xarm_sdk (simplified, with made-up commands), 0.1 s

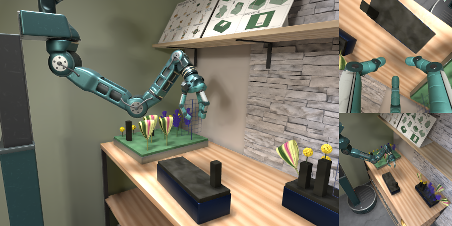R 497 -354 289, 6 -16 -98, -1 99 -16, 50, tips 0 -33 152, 29 17 153, -29 16 152. Base. Camera -81 -1057 489, 52 83 -21, 85 -53 1
arm.set_servo_cartesian([496.6, -353.8, 289.4, -170.6, 3.6, -178.8])
arm.set_gripper_position(286)
arm.move_thumb(0.0, -33.2, 152.1)
arm.move_index(28.7, 16.6, 152.6)
arm.move_middle(-28.6, 16.5, 152.3)
base.move(0.0, 0.0, 0.0)

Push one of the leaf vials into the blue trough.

arm.set_servo_cartesian([515.9, -301.5, 301.3, -171.5, 4.9, -171.9])
arm.set_gripper_position(287)
arm.move_index(28.8, 16.2, 152.7)
arm.move_middle(-28.7, 16.4, 152.3)
